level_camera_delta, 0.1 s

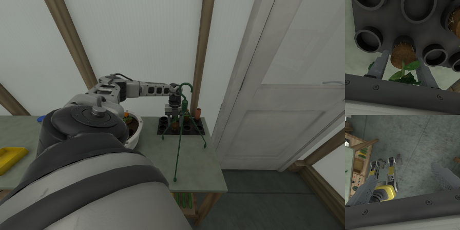R 434 9 -168, 0 100 0, 57 0 -82, 110. L 14 467 508, 1 99 -17, 100 0 1, 53. Base. Head 55 38. Camera 1326, 0 62 79, 100 0 0

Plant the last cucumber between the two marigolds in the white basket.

R500500500 L500500500500500500497
